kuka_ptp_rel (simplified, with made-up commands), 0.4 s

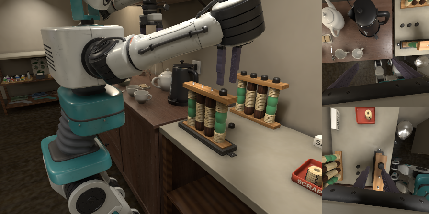R joints 122 57 -102 101 110 -101 142, 431 -299 253, 0 0 -100, -99 13 0, 46. L joints 127 35 -96 99 123 -100 66, 399 140 314, 0 0 -100, 0 -100 0, 128. Torso joints 347. Base. Camera -153 -771 443, 51 78 -37, 83 -56 -2

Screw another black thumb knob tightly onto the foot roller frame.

R: PTP_REL {A1 -8.13, A2 -11.28, A3 0.72, A4 -14.11, A5 -3.62, A6 4.41, A7 -46.25}
L: PTP_REL {A1 0.03, A2 -0.02, A3 0.01, A4 0.20, A5 0.01, A6 0.09, A7 0.18}
